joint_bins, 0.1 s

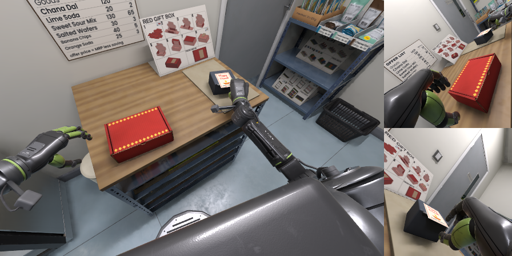R joints 6 33 -10 102 -36 -42 68, 573 -394 948, 68 -29 -67, 61 -28 74, 15, tips 15 26 125, 15 68 125, 6 43 75, -10 40 67, -22 39 60. L joints 5 81 -20 135 48 -27 28, 411 216 1015, 34 -24 -91, -74 52 -42, 59, tips 15 -10 124, 21 -84 125, 4 -84 125, -12 -84 121, -28 -86 109. Torso joints 472. Base. Head -20 54. Camera 89 -24 1431, 55 -20 -81, -34 -94 0

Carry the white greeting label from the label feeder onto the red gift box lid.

133 128 125 121 127 131 130 40 128 128 128 128 128 128 128 128 128 128 128 128 128 128 128 128 128 128 128 128 128 128 156 128 128 128 128 128 128 128 128 128 128 128 128 128 128 128 128 128 128 128 128 128
